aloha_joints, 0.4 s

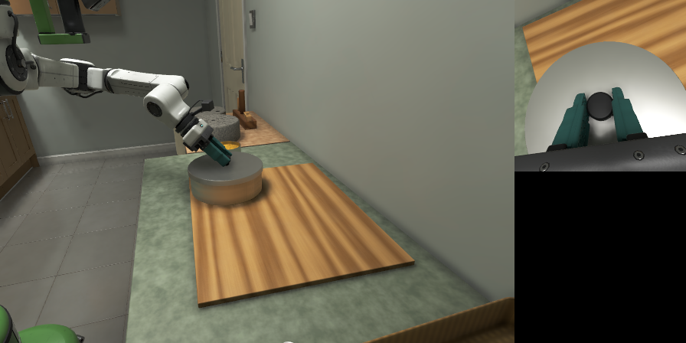R joints -90 81 101 123 -57 -45 152, 774 120 108, 68 -18 -71, -26 -97 0, 31. Torso joints 386. Base. Camera 708 -684 429, 18 89 -41, 98 -20 -2
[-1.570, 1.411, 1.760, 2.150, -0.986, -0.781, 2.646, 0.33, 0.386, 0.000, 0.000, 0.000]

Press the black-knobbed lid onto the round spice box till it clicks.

[-1.570, 1.389, 1.790, 2.132, -0.956, -0.763, 2.652, 0.22, 0.386, 0.000, 0.000, 0.000]
